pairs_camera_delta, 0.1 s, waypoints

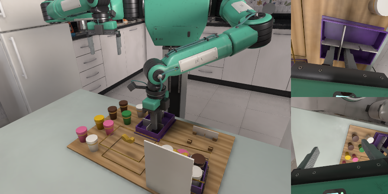R -171 -196 823, 4 88 46, 98 5 -18, 110. L 41 100 714, 4 88 47, 53 -42 74, 24. Base. Camera 469, -4 -88 -47

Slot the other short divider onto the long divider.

R: position x=+0 y=+0 z=+0 rotation rx=+0.6 ry=-0.1 rz=+0.1 | L: position x=+2 y=-6 z=-3 rotation rx=-0.1 ry=+0.4 rz=+0.4 | base forward=+0 left=+0 turn_left=+0.0
